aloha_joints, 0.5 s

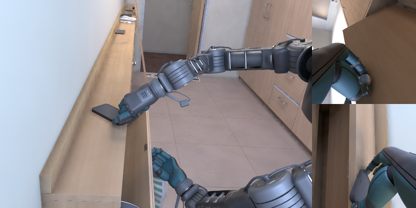R joints 71 40 -76 105 29 -71 12, 636 -144 963, 44 -47 -76, 73 69 0, 44, tips 15 7 125, 15 88 125, 6 45 63, -10 43 56. L joints 55 4 -119 62 -82 -74 43, 557 -107 838, 84 0 54, 2 100 -2, 4, tips 13 -35 123, 21 -59 125, 4 -49 122, -12 -51 120. Torso joints 304. Base. Camera 629 733 1398, -9 -91 -40, -99 6 9
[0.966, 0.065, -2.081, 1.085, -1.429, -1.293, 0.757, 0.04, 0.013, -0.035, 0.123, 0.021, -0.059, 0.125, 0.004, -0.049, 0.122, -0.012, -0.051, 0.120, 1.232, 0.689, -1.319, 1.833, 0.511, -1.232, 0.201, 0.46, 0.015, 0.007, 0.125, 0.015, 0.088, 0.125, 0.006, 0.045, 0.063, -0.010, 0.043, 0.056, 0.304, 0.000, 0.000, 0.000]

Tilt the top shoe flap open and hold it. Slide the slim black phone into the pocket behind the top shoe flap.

[0.851, -0.037, -2.065, 0.805, -1.584, -1.377, 0.823, 0.00, 0.020, -0.065, 0.108, 0.020, -0.037, 0.115, 0.005, -0.046, 0.121, -0.012, -0.052, 0.122, 1.209, 0.999, -1.307, 2.002, 0.795, -0.876, -0.179, 0.30, 0.016, 0.021, 0.123, 0.016, 0.070, 0.124, 0.006, 0.044, 0.064, -0.010, 0.043, 0.056, 0.303, 0.000, 0.000, 0.000]
